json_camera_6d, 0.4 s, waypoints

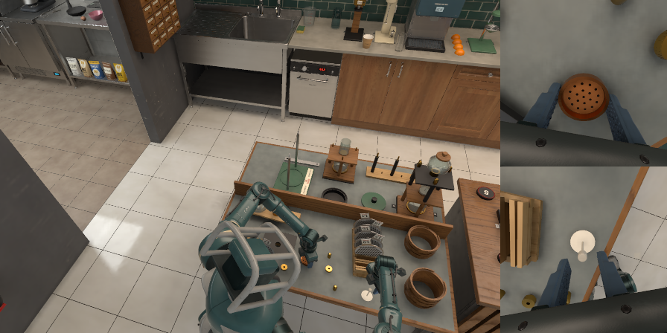R 524 513 1372, 6 69 73, 25 69 -68, 36. L 278 454 1568, 6 68 73, 25 70 -67, 59. Base. Camera 1480, -5 -69 -73
{"right": {"position": [0.524, 0.513, 1.372], "rotation": [0.968, -0.216, 0.130, 0.246, 0.694, -0.676], "gripper": 0.036}, "left": {"position": [0.278, 0.454, 1.568], "rotation": [0.967, -0.222, 0.129, 0.250, 0.697, -0.672], "gripper": 0.059}, "base": [0.000, 0.000, 0.000]}

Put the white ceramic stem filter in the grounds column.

{"right": {"position": [0.521, 0.532, 1.393], "rotation": [0.967, -0.217, 0.131, 0.247, 0.694, -0.677], "gripper": 0.036}, "left": {"position": [0.278, 0.454, 1.568], "rotation": [0.967, -0.221, 0.127, 0.248, 0.698, -0.672], "gripper": 0.050}, "base": [0.000, 0.000, 0.000]}
